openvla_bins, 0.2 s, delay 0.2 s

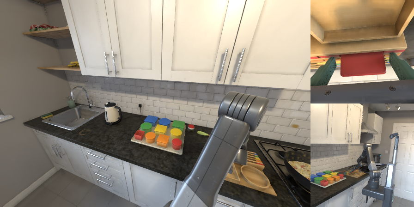R 485 356 744, 25 36 90, -94 -13 31, 99. Base. Camera 691, 0 -92 -40

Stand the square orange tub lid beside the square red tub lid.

124 113 113 128 128 128 230 128 128 128
